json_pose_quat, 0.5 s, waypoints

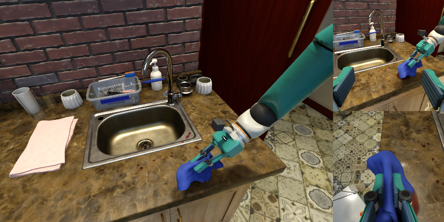R 381 -238 930, 54 62 -57, 76 -65 0, 11. L 391 53 1091, 33 -94 -7, -94 -33 -2, 96. Camera 307 40 1360, 41 -66 -62, -87 -50 -5
{"right": {"position": [0.381, -0.238, 0.930], "rotation": [0.192, -0.806, -0.368, -0.421], "gripper": 0.011}, "left": {"position": [0.391, 0.053, 1.091], "rotation": [0.389, 0.592, -0.429, 0.560], "gripper": 0.096}}

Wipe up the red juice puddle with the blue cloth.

{"right": {"position": [0.380, -0.244, 0.856], "rotation": [0.193, -0.806, -0.370, -0.420], "gripper": 0.006}}
